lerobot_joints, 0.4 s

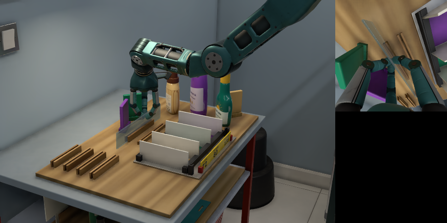R joints 38 39 54 -34 -70 -121, 477 -380 923, 0 0 -100, 3 100 0, 0, tips 0 -7 151, 10 6 153, -6 3 151. Torso joints 787. Base. Camera 489 1038 1519, -6 -92 -38, -100 6 0
{"j1.pos": 37.8, "j2.pos": 38.9, "j3.pos": 53.7, "j4.pos": -33.6, "j5.pos": -69.8, "j6.pos": -120.8, "grip.pos": 0, "thumb_x.pos": 0.0, "thumb_y.pos": -6.7, "thumb_z.pos": 150.9, "index_x.pos": 10.0, "index_y.pos": 5.8, "index_z.pos": 152.6, "middle_x.pos": -5.7, "middle_y.pos": 3.3, "middle_z.pos": 151.3, "t1.pos": 786.7, "forward.pos": 0.0, "left.pos": 0.0, "turn_left.pos": 0.0}

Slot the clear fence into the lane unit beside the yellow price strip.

{"j1.pos": 37.7, "j2.pos": 36.0, "j3.pos": 69.5, "j4.pos": -31.7, "j5.pos": -80.6, "j6.pos": -127.9, "grip.pos": 9, "thumb_x.pos": 0.0, "thumb_y.pos": 9.5, "thumb_z.pos": 140.8, "index_x.pos": -15.2, "index_y.pos": -8.7, "index_z.pos": 134.1, "middle_x.pos": 15.3, "middle_y.pos": -8.7, "middle_z.pos": 134.4, "t1.pos": 786.7, "forward.pos": 0.0, "left.pos": 0.0, "turn_left.pos": 0.0}
